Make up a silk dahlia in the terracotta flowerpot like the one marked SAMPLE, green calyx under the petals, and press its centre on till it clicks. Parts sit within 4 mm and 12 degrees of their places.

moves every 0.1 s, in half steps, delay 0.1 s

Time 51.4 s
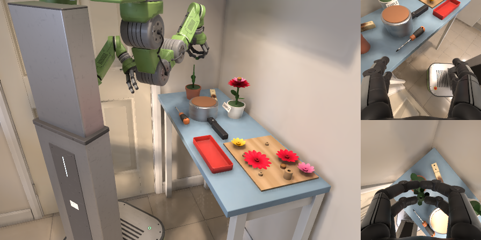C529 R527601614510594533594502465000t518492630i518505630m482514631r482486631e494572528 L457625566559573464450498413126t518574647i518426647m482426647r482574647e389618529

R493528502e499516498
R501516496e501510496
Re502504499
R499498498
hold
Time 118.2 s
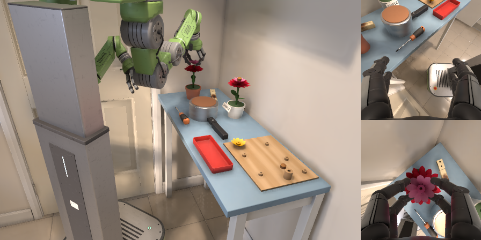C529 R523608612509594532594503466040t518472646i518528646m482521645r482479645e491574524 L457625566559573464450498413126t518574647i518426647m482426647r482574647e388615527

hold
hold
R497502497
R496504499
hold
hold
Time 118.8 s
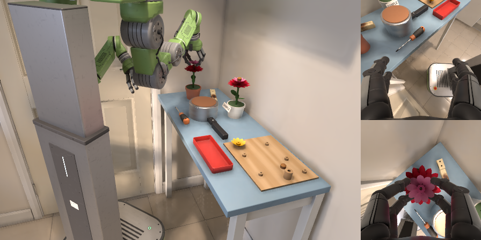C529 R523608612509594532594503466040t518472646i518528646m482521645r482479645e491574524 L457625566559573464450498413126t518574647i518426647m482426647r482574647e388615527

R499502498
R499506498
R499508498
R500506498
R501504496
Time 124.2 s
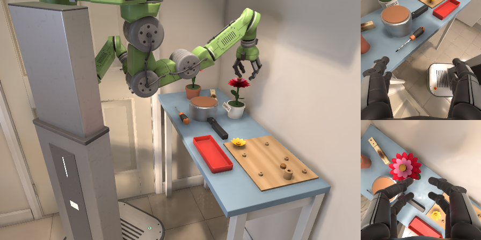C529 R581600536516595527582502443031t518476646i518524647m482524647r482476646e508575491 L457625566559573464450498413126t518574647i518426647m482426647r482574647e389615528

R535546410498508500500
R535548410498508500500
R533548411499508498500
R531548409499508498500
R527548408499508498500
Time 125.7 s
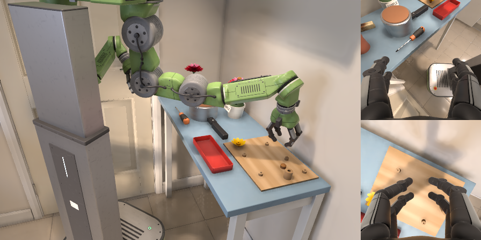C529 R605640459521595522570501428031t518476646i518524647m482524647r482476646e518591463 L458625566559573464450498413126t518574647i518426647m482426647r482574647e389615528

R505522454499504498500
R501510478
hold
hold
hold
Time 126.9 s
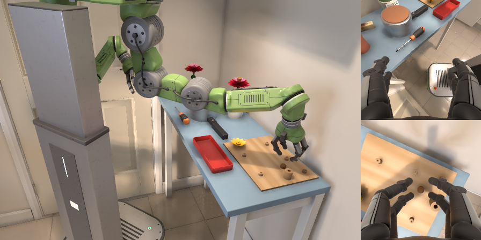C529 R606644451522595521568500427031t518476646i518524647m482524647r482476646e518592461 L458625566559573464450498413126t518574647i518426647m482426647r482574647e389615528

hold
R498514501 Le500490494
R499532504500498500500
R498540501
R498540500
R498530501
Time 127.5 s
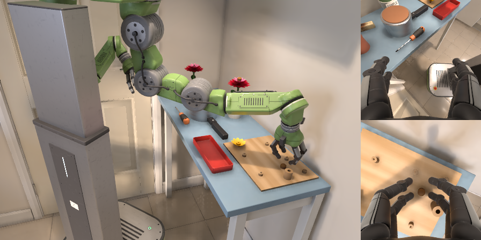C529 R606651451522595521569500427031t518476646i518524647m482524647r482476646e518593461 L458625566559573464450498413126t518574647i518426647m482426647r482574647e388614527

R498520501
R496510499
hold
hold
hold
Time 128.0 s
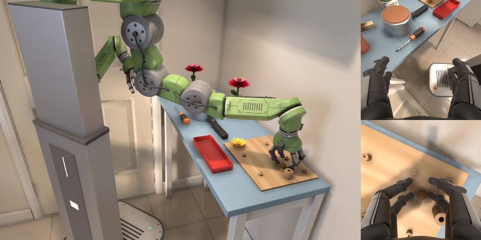C529 R606655451522595521569500427031t518476646i518524647m482524647r482476646e518595461 L458625566559573464450498413126t518574647i518426647m482426647r482574647e388614527

Rt500505500i500495500m500495500r500505500
hold
Rt500505500i500495500m500495500
Rt500505500i500495500m500495500r500505500
Rt500504500i500496500m500495500r500504500
Rt500502499i500496499m500496499r500504499
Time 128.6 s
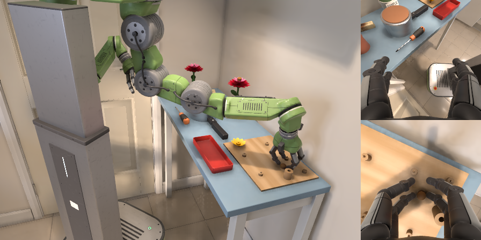C529 R606655451522595521569500427020t518482646i518518647m482519647r482481646e518595461 L458625566559573464450498413126t518574647i518426647m482426647r482574647e388614527

Rt500503499i500494498m500493498r500506498
Rt500503499i500494498r500506498
R498494500t500504499i500494498m500493498r500507498
R498484500i500497499
R496470499
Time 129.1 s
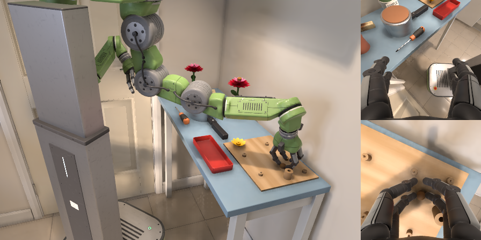C529 R606655451522595521569500427008t518487645i518511645m482516646r482483646e518595461 L458625566559573464450498413126t518574647i518426647m482426647r482574647e388614527

R496458499t500497501i500505502m500499500r500502500
R498452500
R498452500m500498500r500503500
R498462500t500499501
Rr500504500
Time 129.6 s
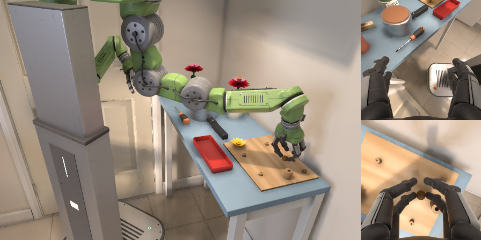C529 R606645451522595521569500427012t518485646i518514646m482517647r482483647e518591461 L458625566559573464450498413126t518574647i518426647m482426647r482574647e388614527

R498494500m500496499
Rr500504499
Rm500495499r500505499
R497496503r500505498
R495486521500498500500m500495498
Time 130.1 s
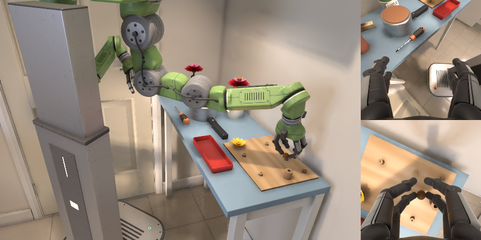C529 R606643451522595521569500427013t518485647i518514646m482517647r482483648e518590461 L458625566559573464450498413126t518574647i518426647m482426647r482574647e388614527

R491476543500496500500m500494498r500505498
R485464568500494500500r500505498
R483454584500494500500m500494498r500506498
R482450595500492500500m500493498
R482450597500492502500
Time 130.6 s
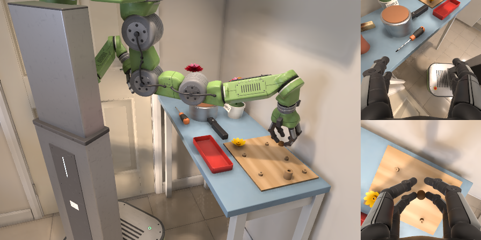C529 R603635467522595521572499430013t518485647i518514646m482517647r482484647e514588468 L458625566559573464450498413126t518574647i518426647m482426647r482574647e388614527

R480448596501492502500
R478448596502492500500m500493497r500507497
R474450595502492500500m500492497
R472448594501492502500
R470448594501492502500r500508497e498490532 Le500498500
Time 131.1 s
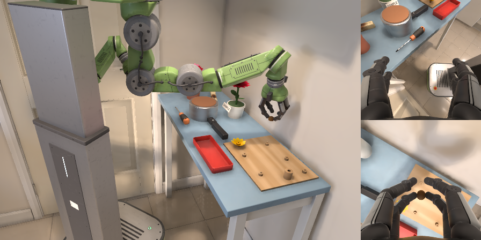C529 R599623491520595522576499435013t518485647i518514646m482516647r482484647e512584476 L458625566558573464450498413126t518574647i518426647m482426647r482574647e388614527

R468448593500492500500e498492532
R468448593500492500500m500492497e502492533 Le500496500
R466448593501492502500e502484533
R465450590501492502500m500491497r500509497e504488534
R463448590500492500500e501482535
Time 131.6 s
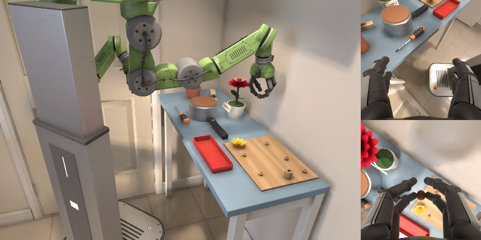C529 R591609516518596523580500440013t518485647i518514646m482516647r482484647e511580484 L458626566558573464450497413126t518574647i518426647m482426647r482574647e388613527

R461450589500494500500e499478537 Le503508505
R459454591502494500500e500478539 Le503506505
R452468591501492502500r500510497e498490541 Le501502502
R448478592500492500500m500490497
R444490593500492500500
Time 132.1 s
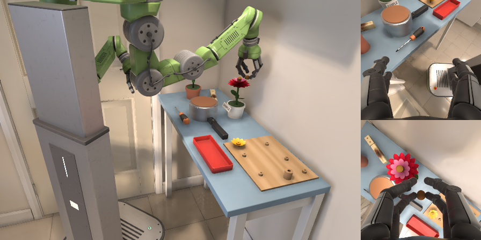C529 R581598541516596524584500446013t518485647i518514646m482516647r482484647e511576495 L458625566559573464450498413126t518574647i518426647m482426647r482574647e388614527

R442496593502492500500
R442498591502492500500r500511497
R442498593500490500500
R440500592500490500500
R438500590502492500500m500489496r500511496
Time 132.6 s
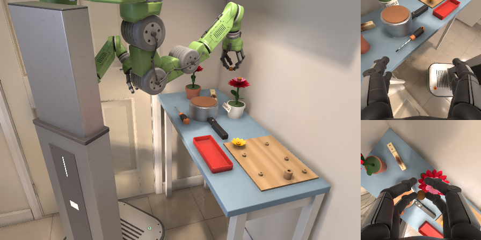C529 R566597566514596525588499452013t518485647i518514646m482516647r482484647e506574506 L457625566559573464450498413126t518574647i518426647m482426647r482574647e388614527

R435500587502492500500
R433498584502492500500
R430498583502492500500
R428500581500492500500m500488495r500512495
R426500580500494500500
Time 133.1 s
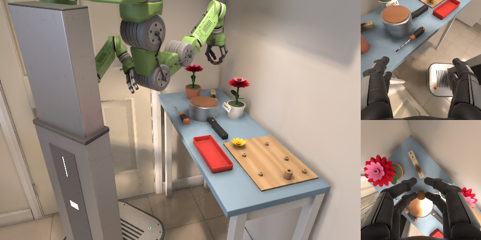C529 R549597590512596526591500459013t518485647i518514646m482516647r482484647e502571517 L457625566559573464450498413126t518574647i518426647m482426647r482574647e388614527

R425500578502494500500
R423500576502494499500
R429504571502494499500
R443516554502496500500m500487495
R463530534
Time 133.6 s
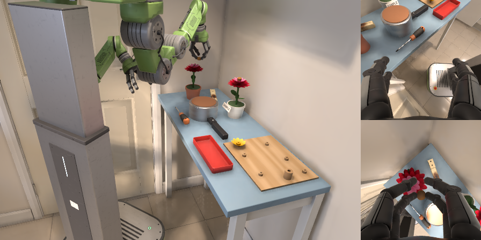C529 R529598612511596526593499464013t518485647i518514646m482516647r482484647e495567529 L457625566559573464450498413126t518574647i518426647m482426647r482574647e388614527

R484534515502498500500
R496528501
R501514496r500513495
hold
Rm500486495
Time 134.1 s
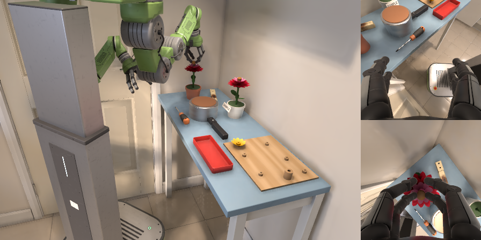C529 R524605617510596527594500466013t518485647i518514646m482516647r482484647e493570531 L457625566559573464450498413126t518574647i518426647m482426647r482574647e388614527

hold
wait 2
R501500496
R501500494r500514494
Rm500485495
hold
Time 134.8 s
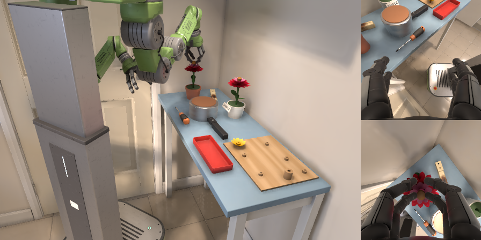C529 R525605616510596527594500466013t518485647i518514646m482516647r482484647e493570531 L457625566559573464450498413126t518574647i518426647m482426647r482574647e388614527

R499498498
hold
R499500498
R499502498m500484494
R498506500
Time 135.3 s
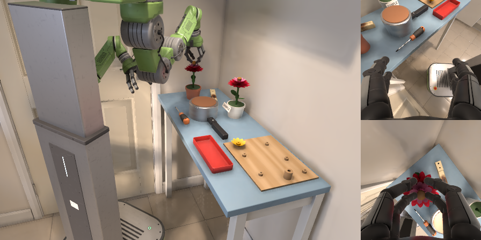C529 R525605616510596527594500466013t518485647i518514646m482516647r482484647e493570531 L457625566559573464450498413126t518574647i518426647m482426647r482574647e388614527

R500508500
R500508498
R501510496
R499508498r500515494
R499502498
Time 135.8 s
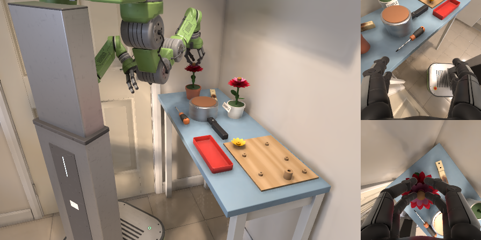C529 R525608616510596527594500466013t518485647i518514646m482516647r482484647e493572531 L457625566559573464450498413126t518574647i518426647m482426647r482574647e388614527

hold
Rm500484493
Rt500499500i500501500
Rt500494500i500507500m500490494r500509495
Rt500493500m500492495r500507496
Ri500506500m500494495r500506496
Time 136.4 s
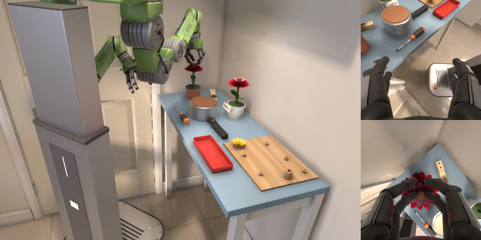C529 R525608616510596527594500466019t518482647i518517646m482516646r482484646e493572531 L457625566559573464450498413126t518574647i518426647m482426647r482574647e388614527

Rm500495497r500505497
Rm500496497r500505497
Rm500497498r500504498
R499492498m500498499r500503499
R499482498m500499500r500502499
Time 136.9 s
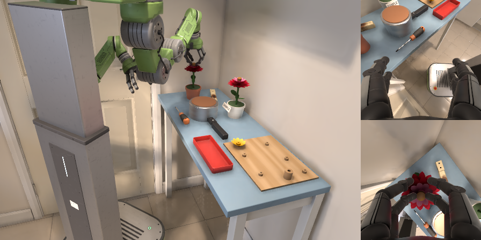C529 R525608616510596527594500466027t518478647i518522646m482516644r482483645e493572531 L457625566559573464450498413126t518574647i518426647m482426647r482574647e388614527

R499474498m500500501r500501500
R500470498m500500501r500499500
R500478498m500501501r500499501
Rm500501501r500498501
R499498498m500502501r500497501
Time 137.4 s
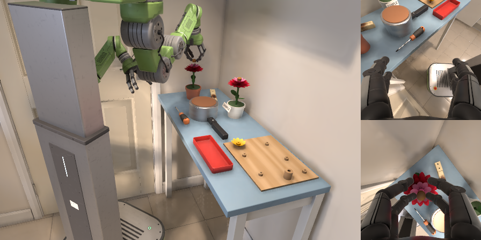C529 R525603616510596527594500466027t518478647i518522646m482518645r482482645e493569531 L457625566559573464450498413126t518574647i518426647m482426647r482574647e388614527

R499498498m500503501r500497501
Rm500503501r500497501
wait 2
Rt500503500i500497500m500497500r500503500
Rt500505500i500496500m500495500r500504500
Rt500505500i500496500m500495500r500505500
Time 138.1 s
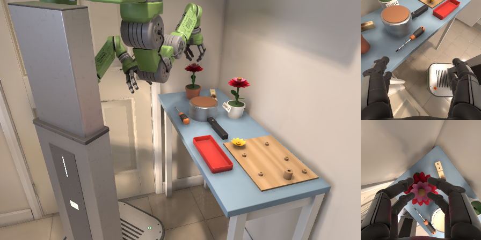C529 R525603616510596527594500466025t518480647i518521646m482520647r482480646e493568531 L457625566559573464450498413126t518574647i518426647m482426647r482574647e388614527

Rt500505500i500496500m500495500r500505500
Rt500505500i500496500m500495500r500505500
Rt500505500i500496500m500495500r500505500
Rt500505500i500496500m500495500r500505500
Rt500505500i500496500m500495500r500505500
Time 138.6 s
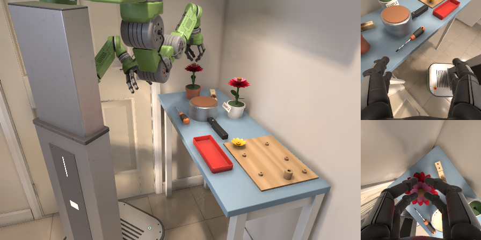C529 R525603616510596527594500466010t518488647i518514646m482512647r482487646e493568531 L457625566559573464450498413126t518574647i518426647m482426647r482574647e388614527

Rt500505500i500496500m500495500r500505500
Rt500505500i500496500m500495500r500505500
Rt500505500i500496500m500494500r500505500
Rt500503500i500495500r500505500
Ri500495500e503520505
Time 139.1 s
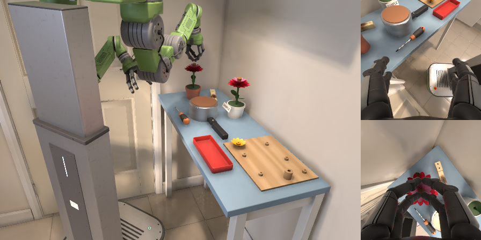C529 R525603616510596527594500466000t518495647i518509647m482507647r482493647e493568531 L457625566559573464450498413126t518574647i518426647m482426647r482574647e388614527

R499504496507500498500i500495500
R500508492512500495500t500504498i500495498m500493497r500506497
R500510492
R501508496
R500510498t500504498i500495497m500493497r500507497
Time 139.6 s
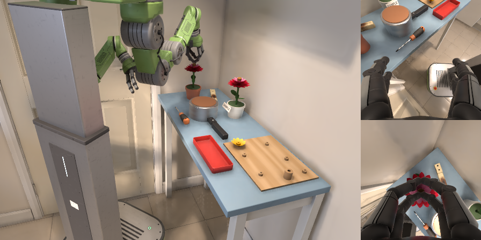C529 R525604616512594532594500466000t518495647i518508647m482506647r482494647e492574529 L457625566559573464450498413126t518574647i518426647m482426647r482574647e388614527

R500512500t500504498m500493497
R500516500
R500518498i500495498r500506497
Rm500494497
hold
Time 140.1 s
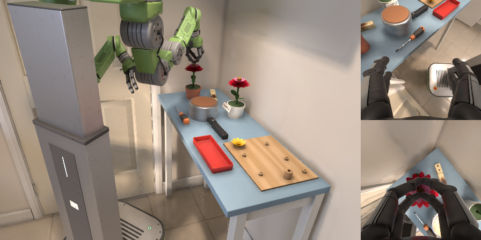C529 R525605616512594532594500466000t518496646i518508646m482505647r482493646e492574529 L457625566559573464450498413126t518574647i518426647m482426647r482574647e388614527

Ri500495498r500506498
hold
Rm500494498
Ri500496498
Rt500503498
R500506498m500495498
R500498498r500505498
R500492498
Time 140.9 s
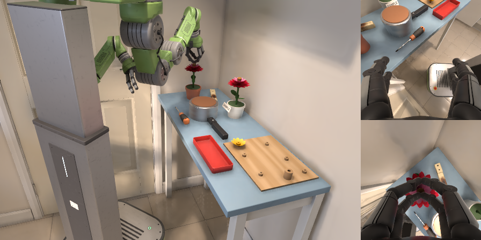C529 R525605616512594531594500466000t518496646i518508646m482506646r482494646e492574529 L457625566559573464450498413126t518574647i518426647m482426647r482574647e388614527

R499486498502500500500
hold
hold
Rt500502499
hold
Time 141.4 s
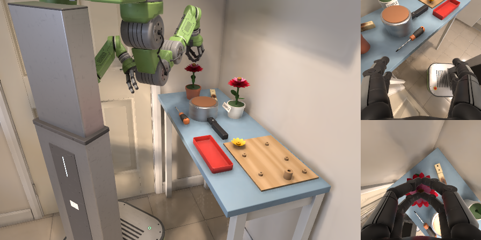C529 R525603616512594532594500466000t518495646i518508646m482506646r482494646e492573529 L457625566559573464450498413126t518574647i518426647m482426647r482574647e388614527

Rm500496498r500504498
Rt500498500i500501499m500501499r500499499
Rt500489500i500509500m500511500r500490500
Rt500482501i500515501m500518501r500483501
Ri500514501m500517501r500484501
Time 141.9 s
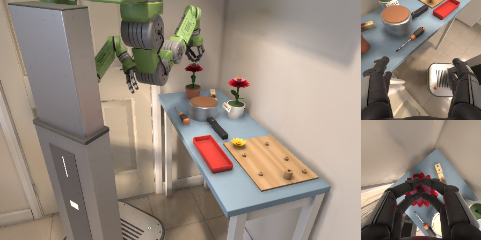C529 R525603616512594532594500466006t518489646i518512646m482510646r482489646e492573529 L457625566559573464450498413126t518574647i518426647m482426647r482574647e388614527

Rm500511500
Rt500497500m500504500
Ri500501500r500499500
hold
R500506498m500499500
R500514500r500501500
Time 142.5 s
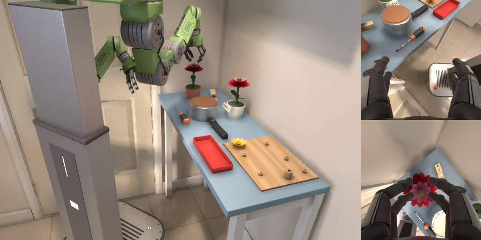C529 R525603616512594532594500466030t518477647i518523647m482524647r482476647e492573529 L457625566559573464450498413126t518574647i518426647m482426647r482574647e388614527

R500520500t500501500i500499500m500498500
R499518498m500499500r500501500
R499512498
hold
hold
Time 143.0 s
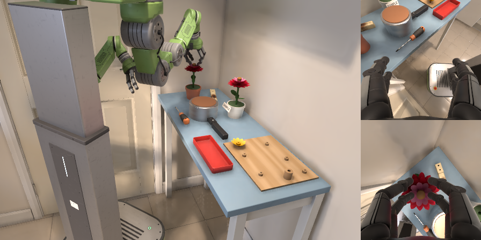C529 R525608616512594532594500466029t518478647i518522647m482523647r482477647e492575528 L457625566559573464450498413126t518574647i518426647m482426647r482574647e388614527

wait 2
Rt500506500i500495500m500495500r500505500
hold
Rt500506500i500495500m500495500r500505500
Rt500501500i500498500m500498500r500502500
Rt500504498i500494498m500494498r500506498
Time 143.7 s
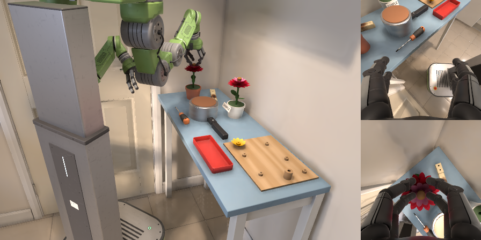C529 R525608616512594532594500466018t518484647i518518647m482518647r482482647e492576528 L457625566559573464450498413126t518574647i518426647m482426647r482574647e388614527

Rt500501500i500499500m500498500r500502500
R500496498t500503499i500497499m500496499r500503499
R500492498t500505498i500494498m500492497r500508497
R499490498t500506498i500492497m500490496r500510496
Rt500505498m500490496
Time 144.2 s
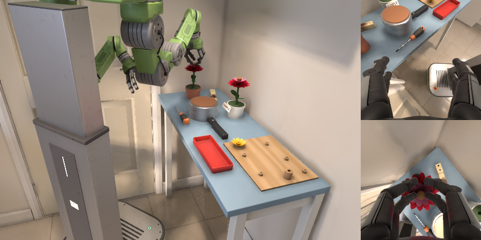C529 R525607616512594532594500466008t518488645i518512645m482516646r482484646e492575528 L457625566559573464450498413126t518574647i518426647m482426647r482574647e388614527

R499496498i500496499
Rt500494502i500506503m500499501r500501501
hold
Ri500507503r500502501
Rt500498501
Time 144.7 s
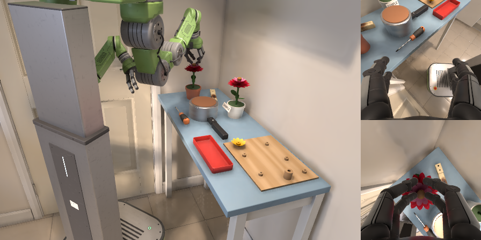C529 R525606616512594532594500466011t518486646i518513646m482515647r482484647e492575528 L457625566559573464450498413126t518574647i518426647m482426647r482574647e388614527

hold
R499504498
R499506498
R499506498
hold
R500504498
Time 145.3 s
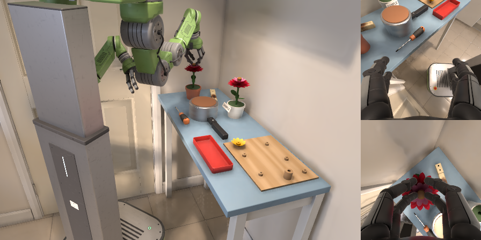C529 R525607616512594532594500466014t518485646i518515647m482515647r482485647e492575528 L457625566559573464450498413126t518574647i518426647m482426647r482574647e388614527

Rr500500499
Rt500497500i500503500m500504500r500496499
Rt500491500i500509500m500511499r500489499
Rt500487500i500513500m500517499r500483500
Rt500490500m500513499r500487500
Rm500506500r500494500
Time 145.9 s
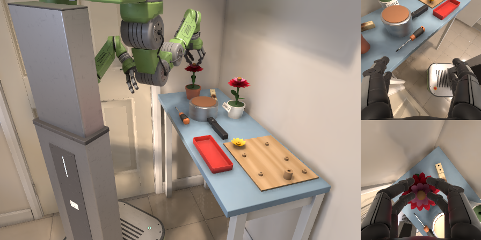C529 R525608616512594532594500466028t518477647i518522647m482523646r482477646e492575528 L457626566559573464450498413126t518574647i518426647m482426647r482574647e388614527

Rm500500501r500500501
R499494496
R499484498
R499472498r500501500
R499458496
